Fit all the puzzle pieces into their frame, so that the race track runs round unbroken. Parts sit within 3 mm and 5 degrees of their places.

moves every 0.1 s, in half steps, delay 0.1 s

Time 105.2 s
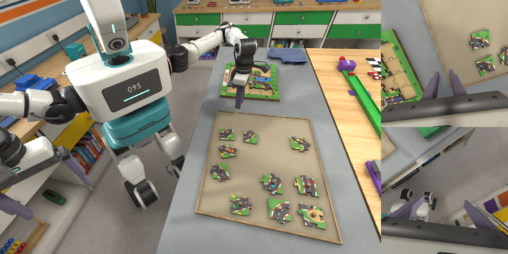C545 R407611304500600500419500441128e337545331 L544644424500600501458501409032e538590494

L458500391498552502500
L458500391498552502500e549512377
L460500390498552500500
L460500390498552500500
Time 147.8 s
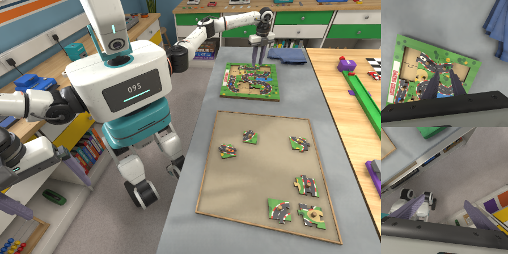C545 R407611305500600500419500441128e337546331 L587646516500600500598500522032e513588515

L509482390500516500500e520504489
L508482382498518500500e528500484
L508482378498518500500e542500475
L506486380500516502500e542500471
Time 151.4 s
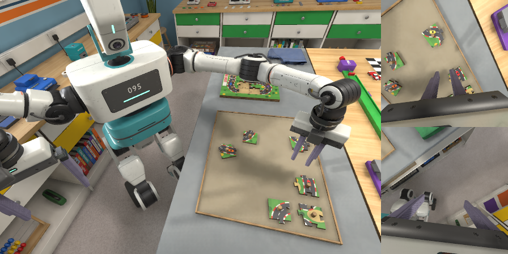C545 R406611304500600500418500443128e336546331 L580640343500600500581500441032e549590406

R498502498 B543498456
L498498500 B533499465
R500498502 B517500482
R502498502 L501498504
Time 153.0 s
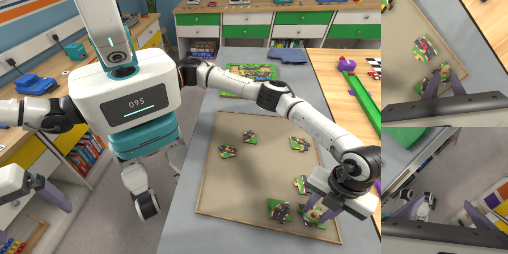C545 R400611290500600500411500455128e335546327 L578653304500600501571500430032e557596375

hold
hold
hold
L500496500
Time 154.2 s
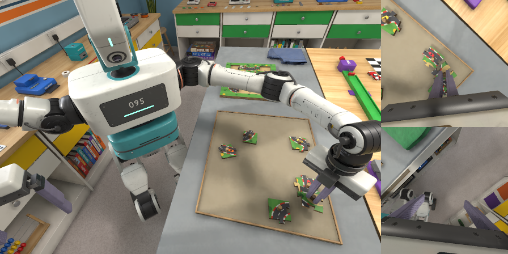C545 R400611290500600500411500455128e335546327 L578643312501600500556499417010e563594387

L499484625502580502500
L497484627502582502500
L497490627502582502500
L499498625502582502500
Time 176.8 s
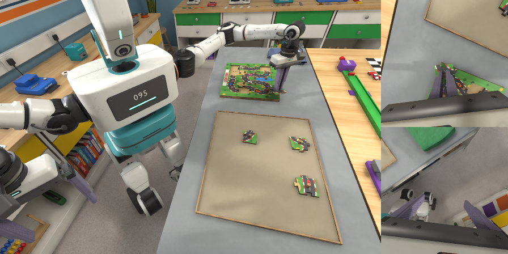C545 R415611293500600500420500441128e345546318 L595642451499600499404499472010e536589492

L516500619502526498500
L514500617502526500500
L514500617502526500500
L512500619502526498500
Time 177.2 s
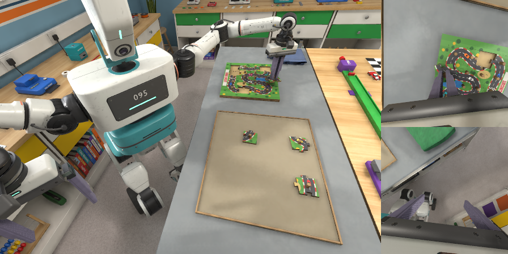C545 R415611293500600500420500441128e345546318 L598642474499600499401499490010e528588498

L512498621500526498500e493500505
L510500618500526498500e502502500
L508504604502524500500e509500493
L506508588504520501500
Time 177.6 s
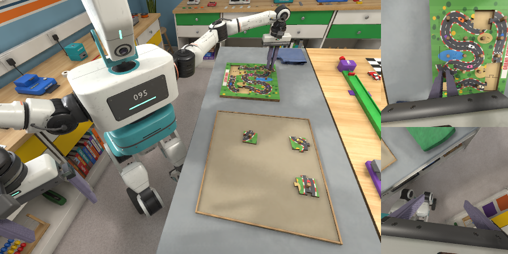C545 R415611293500600500420500441128e345546318 L601642504500600499401500511010e527588499

L506514563502514498500
L504520543502510498500
L503524525
L503524510
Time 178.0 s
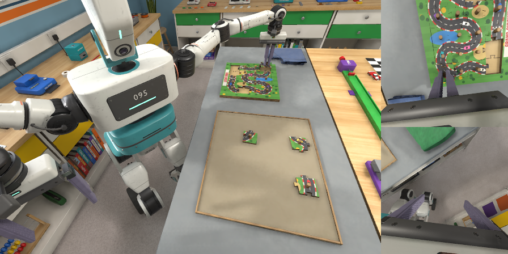C545 R415611293500600500420500441128e345546318 L601646517500600500402500521010e529588498

L502518502500502500500
L500512498
hold
hold
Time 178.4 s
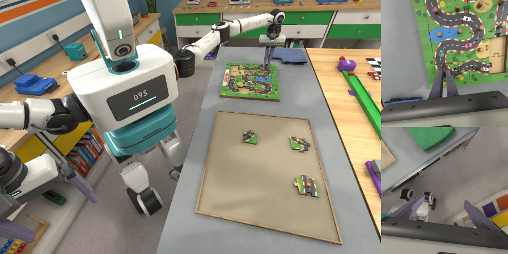C545 R415611293500600500420500441128e345546318 L602650517500600500402500522010e530589498

hold
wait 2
L500500500500492500500
L500500498500486500500
L498500498500490500500
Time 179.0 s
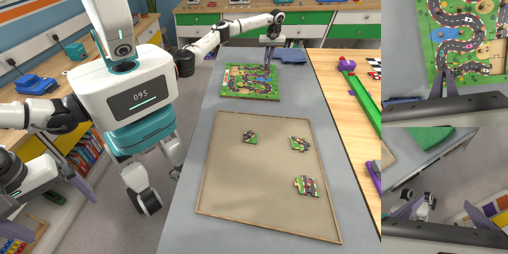C545 R415611293500600500420500441128e345546318 L602650517500600500402500519010e529589498

L498502500500496500500
L500506500
L500510500
L500514500
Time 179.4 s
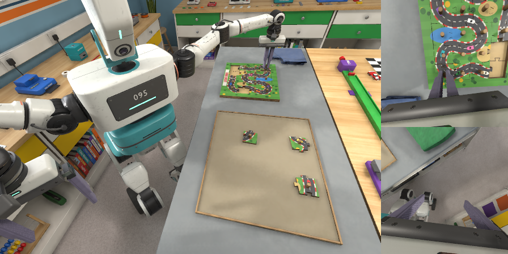C545 R415611293500600500420500441128e345546318 L601651517500600500401500515010e529589498

L500514500
L500510500
hold
hold
L500502500500500500522
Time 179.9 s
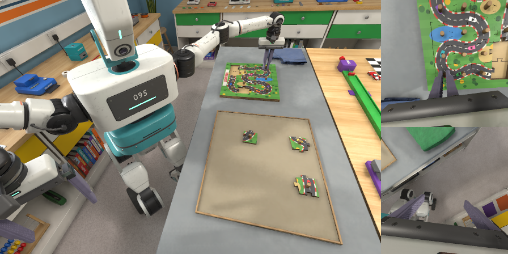C545 R415611293500600500420500441128e345546318 L601653517500600500401500515010e529589498

hold
hold
hold
hold
hold
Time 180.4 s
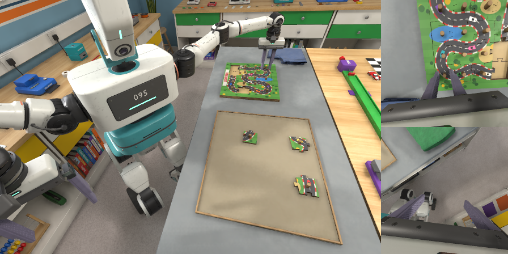C545 R415611293500600500420500441128e345546318 L601653517500600500401500515032e529589498

L500492500
L500480500
L501472492
L501472476
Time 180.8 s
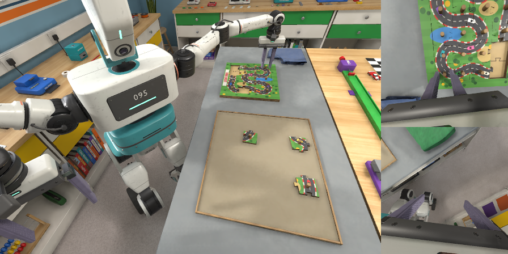C545 R415611293500600500420500441128e345546318 L601651517500600500401500515032e529589498

L502476454e495500503
L503480432e495504503
L506486408e502502500
L507490392e505502497
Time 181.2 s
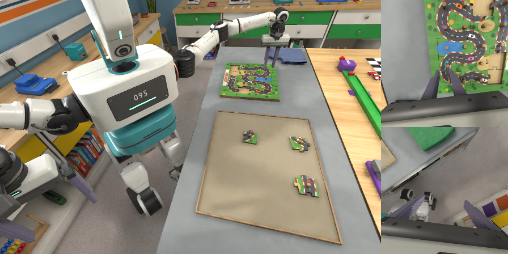C545 R415611293500600500420500441128e345546318 L602645505500600500401500515032e528588499

L504494383e509502493
L502498381e518506488
L502500381
L502502381
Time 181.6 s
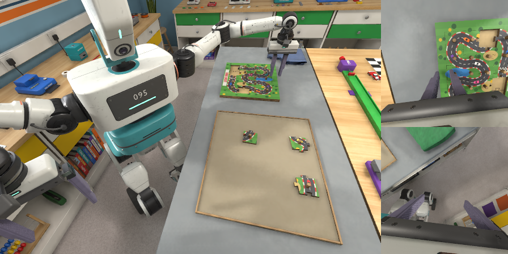C545 R415611293500600500420500441128e345545318 L603644479500600501401500515032e530589497

L500502383
L498500383
L496500382
L496500382
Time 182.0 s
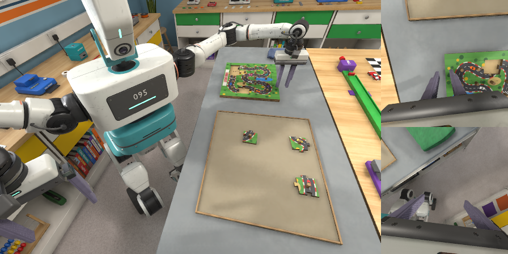C545 R415611293500600500420500441128e345545318 L603644456500600501401500515032e538589491

L494500382
L492500384
L492500384
L492500384
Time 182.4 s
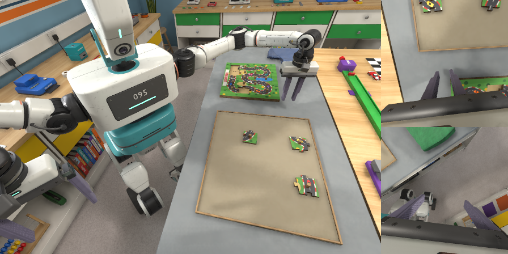C545 R415611293500600500420500441128e345545318 L601644426500600500401500515032e548590480

L490500384
L488500383
L488500383
L488500383
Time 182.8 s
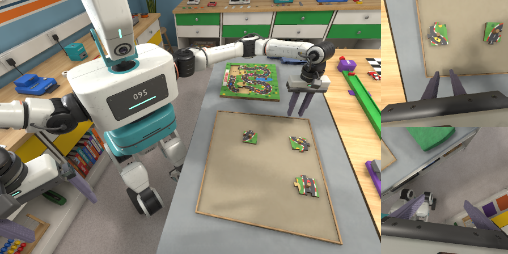C545 R415611293500600500420500441128e345545318 L598644400500600500401500515032e557593463

L486502391e521500416
L486506407
L490508428
L493510449
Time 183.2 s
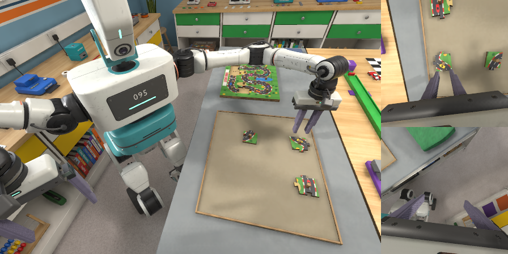C545 R415611293500600500420500441128e345545318 L595645377500600500401500515032e562594444

L496510469
L498508486
L499504494
hold
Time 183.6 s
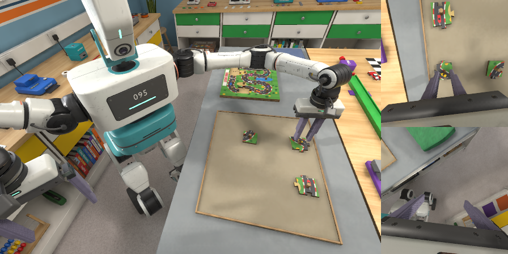C545 R415611293500600500420500441128e345545318 L594646371500600500401500515032e562595437

hold
hold
L501518504
L501534506
L501530504
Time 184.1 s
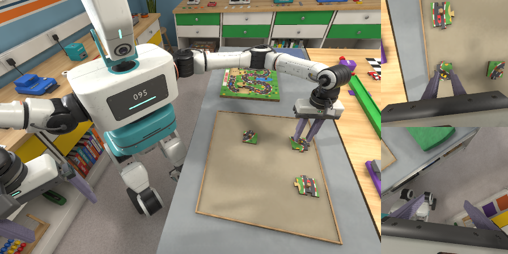C545 R415611293500600500420500441128e345545318 L594648371500600500401500515032e562595437

L500520500500500500468
L500510500
hold
hold
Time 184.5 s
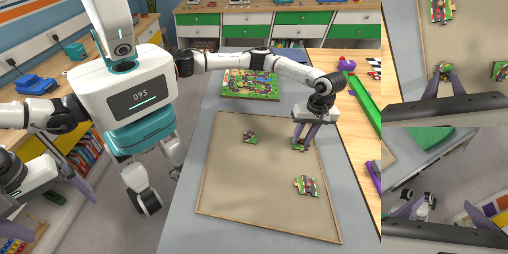C545 R415611293500600500420500441128e345545318 L594653372500600500401500515032e562597438

hold
hold
L500498500
L500486500
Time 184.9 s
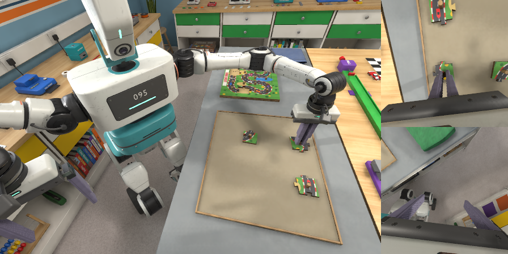C545 R415611293500600500420500441128e345545318 L594653372500600500401500515010e562597439

L500472500
L497464508500496500500
L491464523500490500500
L484470544500480500500
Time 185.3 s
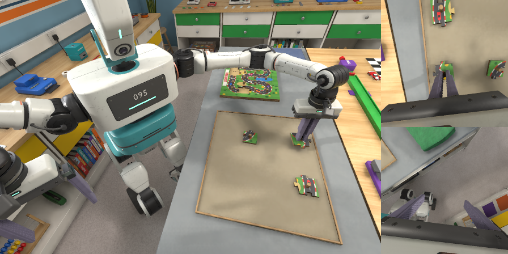C545 R415611293500600500420500441128e345545318 L594647373500600500401500513010e562595439

L475476563500470500500
L466484584500462502500
L462492602502456502500
L459496607502452502500
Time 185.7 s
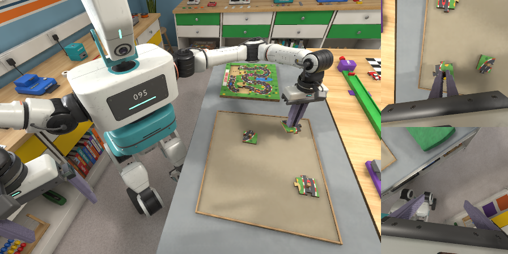C545 R415611293500600500420500441128e345545318 L588642389501600500401501487010e560594453

L457500607500452502500
L459500606500452502500
L459500606502452502500
L459500607502452502500e429490589
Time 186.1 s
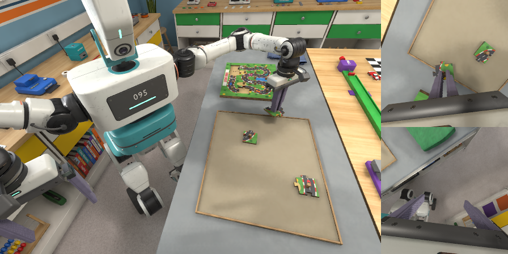C545 R415611293500600500420500441128e345545318 L579642413501600500412501452010e549591477

L459500607500452502500e418496586
L459500606500452502500
L459500606502452502500
L459502606502454502500
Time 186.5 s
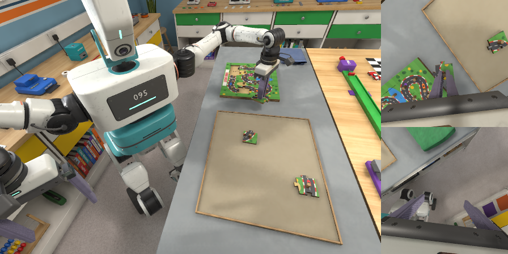C545 R415611293500600500420500441128e345546318 L571642434501600499433500426010e531589497

L460502604502454500500e398498551
L463504594500458500500e408506536
L471508579500466500500e420502525
L478514558502474502500e443504517
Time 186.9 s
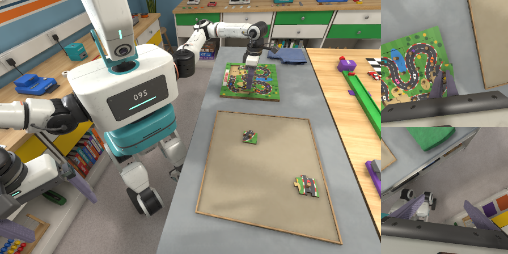C545 R415611293500600500420500441128e345546318 L561643459501600499465499406010e508588508

L484518540502482502500
L493522523502490500500
L497524510
L500518502
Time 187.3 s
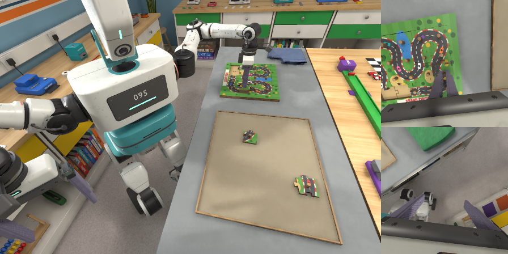C545 R415611293500600500420500441128e345546318 L558647466500600500477500403010e499589511

L502512500
hold
L500502500
hold
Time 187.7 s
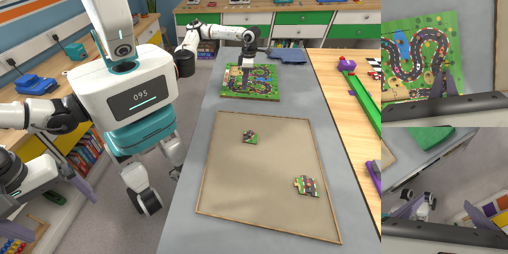C545 R415611293500600500420500441128e345546318 L559649467500600500476500403010e498589511

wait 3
L500502498
L500506498
L500508500
L500512500
L500514500
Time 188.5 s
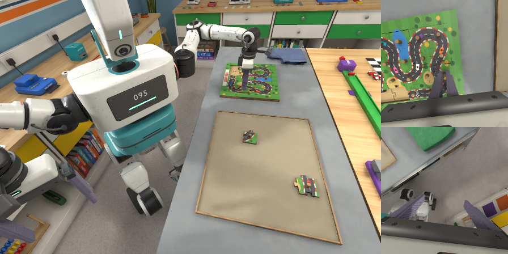C545 R415611293500600500420500441128e345546318 L559651466500600500476500403010e498589511

L500510500
hold
hold
L500502500500500500522
hold
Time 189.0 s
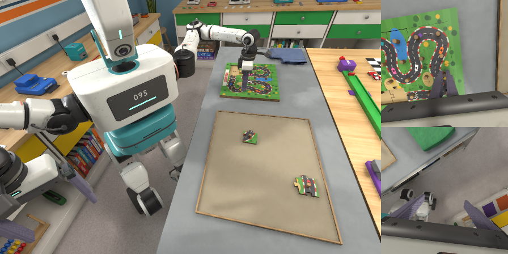C545 R415611293500600500420500441128e345546318 L559653466500600500476500403010e498589511

hold
hold
hold
hold
L500492500
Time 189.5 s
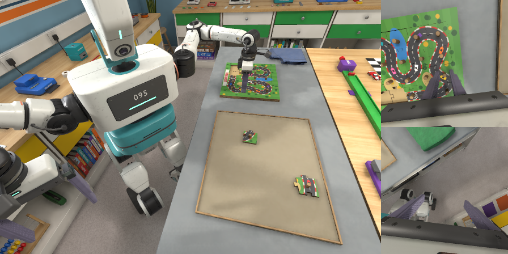C545 R415611293500600500420500441128e345546318 L559653466500600500476500403032e498589511

L500478500
L499472492498502500500
L497472477498508500500e512502498
L496476453500516500500e531500494
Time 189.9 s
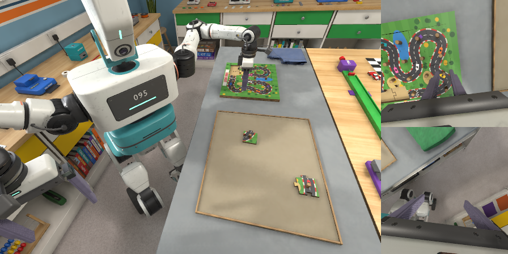C545 R415611293500600500420500441128e345546318 L558648465500600499475499403032e498589511

L494480427500522500500e552496487
L491486406500528500500e574502478
L489490389500532500500
L490494380500536500500
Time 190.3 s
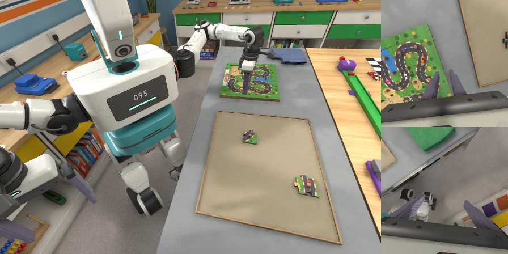C545 R415611293500600500420500441128e345546318 L557644450500600500460500408032e510589508

L488500379500538502500
L488500379498536502500
L486500379498536500500
L486500379500536500500
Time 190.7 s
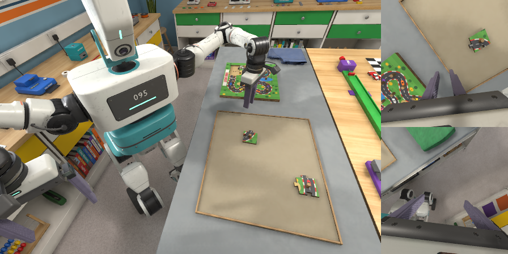C545 R415611293500600500420500441128e345546318 L554644420500600500434500425032e534589495

L486500377498536500500
L487502385498534500500
L489506402498530500500
L492510424498524500500e534506426
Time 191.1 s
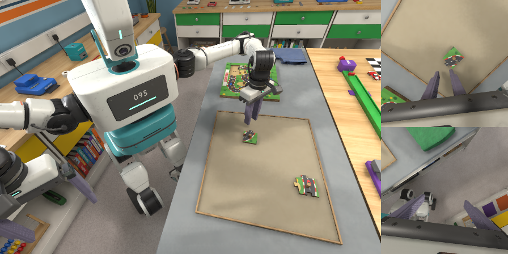C545 R415611293500600500420500441128e345546318 L551644397500600500418500443032e554593470

L493512449498516500500
L496508467498510500500
L498508484
L499504492
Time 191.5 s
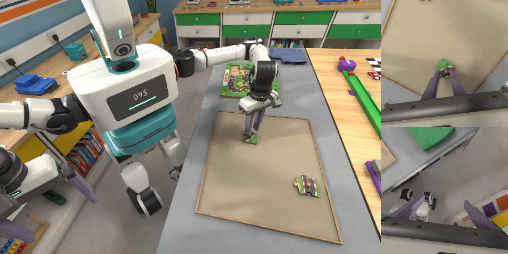C545 R415611293500600500420500441128e345545318 L550646384500600500411500455032e559594457

hold
hold
L502500500500502500500
hold
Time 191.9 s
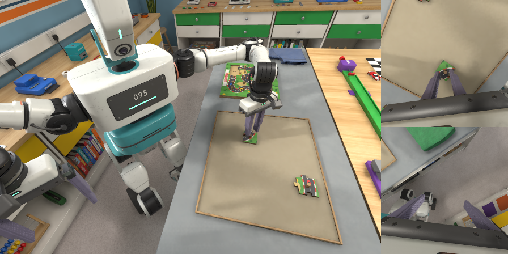C545 R415611293500600500420500441128e345545318 L550646383500600500410500456032e559594456

hold
hold
L496518501
L494534501
L496532501
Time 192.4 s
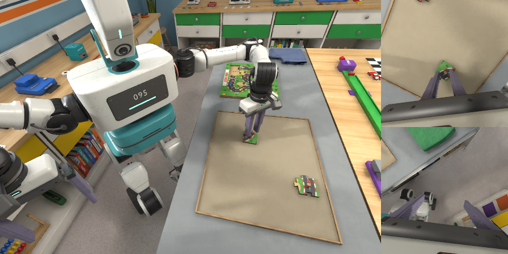C545 R415611293500600500420500441128e345545318 L549648383500600500410500456032e559595456

L500520500500500500468
L500510500
hold
hold
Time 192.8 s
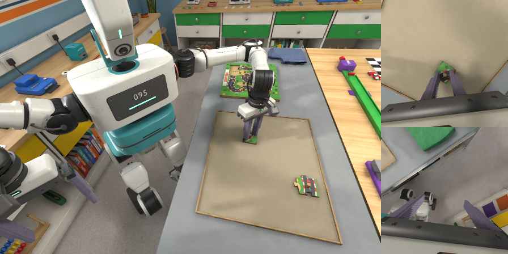C545 R415611293500600500420500441128e345546318 L549653383500600500410500456032e559596457

hold
hold
L500498500
L500484500
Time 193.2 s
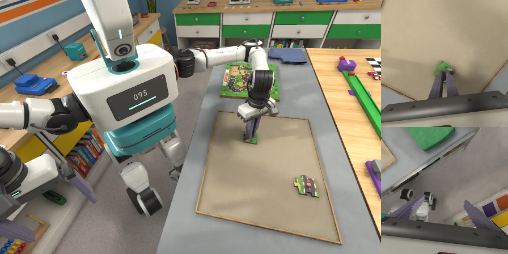C545 R415611293500600500420500441128e345546318 L549653383500600500410500456010e559596457

L502472502500498500500
L503466510500492500500
L507464523500484500500
L512470546500470500500
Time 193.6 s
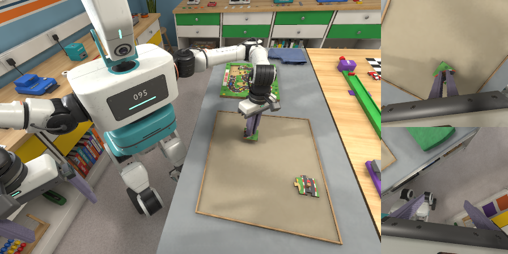C545 R415611293500600500420500441128e345545318 L549648384500600500411500454010e559595458

L519478569500456500500
L524484594500440500500
L525490610502428500500
L527496615502426500500
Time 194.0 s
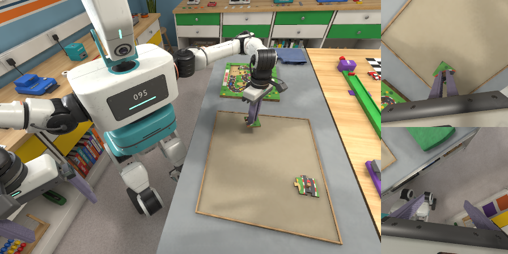C545 R415611293500600500420500441128e345546318 L553642399500600499432499427010e552592473

L525500616502426500500e419494594
L522500618502424500500
L518500618502424500500
L514500619502426500500
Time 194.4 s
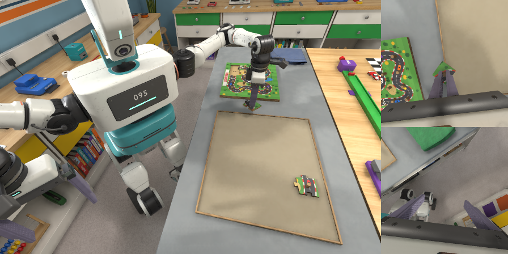C545 R415612293500600500420500441128e345546318 L558642422500600499476499403010e533589495

L510500618502426500500e404496554
L506500620502426500500e408500542
L506500620502426500500e413498533
L504500618502424498500
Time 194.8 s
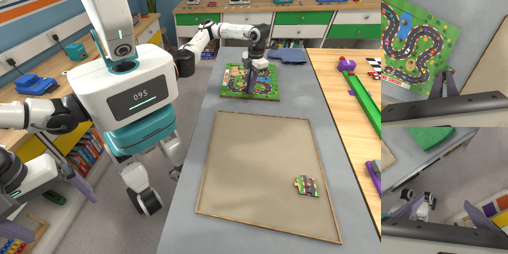C545 R415611293500600500420500441128e345546318 L561642452500600499541500409010e512588507

L502500617502424500500
L500498619502426500500e440498510
L498500619502426500500
L496500619502426500500
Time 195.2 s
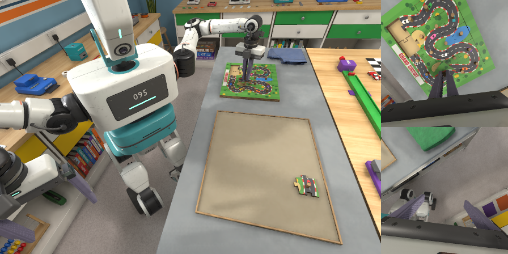C545 R415612293500600500420500441128e345545318 L562642479500600499585500447010e495587511

L494500618502426500500
L492500620502426498500e472496500
L490500618502426498500e482514502
L490502604502434500500e496522501
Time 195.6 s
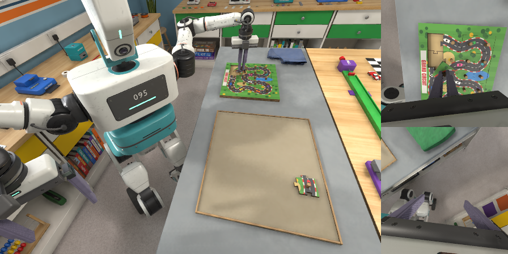C545 R415611293500600500420500441128e345546318 L560642505500600499600500503010e486586512

L490508585502444500500e500516502
Re500498500 L493506564502460500500e500508500
L494506544502474500500
L499520522502486500500
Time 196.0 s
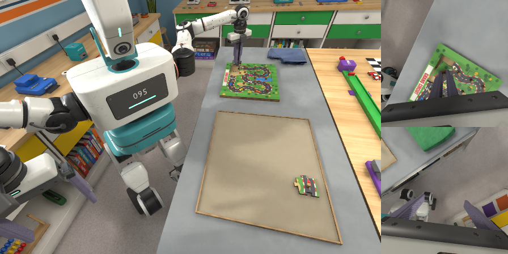C545 R415611293500600500420500441128e345545318 L558643524500600499590500543010e485589512

L501532510502494500500e500524502
L502532502e500528500
L502518500e500516500
L500506500500500500500e500506500
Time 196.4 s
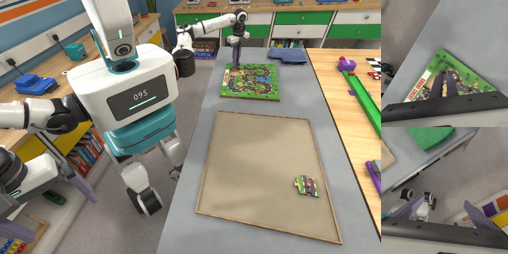C545 R415611293500600500420500441128e345546318 L558649529500600500586500552010e486593512

Le498502500
hold
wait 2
L500500498500502500500
L499502496e502510500
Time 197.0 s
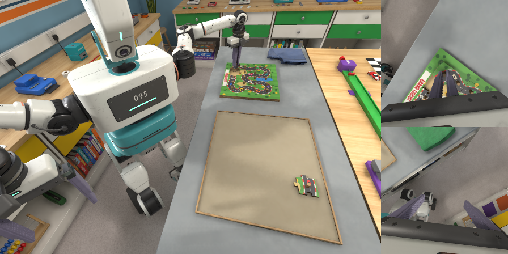C545 R415611293500600500420500441128e345546319 L558649529500600500586500552010e486594512

L498506498e500518498
L500508500e500516500
L500514500e500514498
L500514498e500520498
